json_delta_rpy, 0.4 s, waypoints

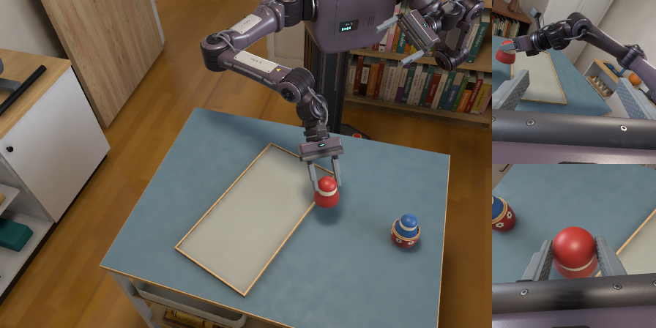R 649 -292 145, 74 -3 -67, -5 -100 -1, 51. L 365 -6 330, 28 -96 -7, -87 -28 41, 110. Base. Camera 1288 -590 1071, -64 9 -76, 23 97 -8

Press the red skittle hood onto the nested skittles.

{"right": {"position": {"x": 80.5, "y": 108.0, "z": 39.6}, "rotation": {"roll": 0.1, "pitch": 0.0, "yaw": 7.2}, "grip": 0.36}, "left": {"position": {"x": -0.3, "y": 0.7, "z": 0.1}, "rotation": {"roll": -0.1, "pitch": -0.1, "yaw": 0.0}}}
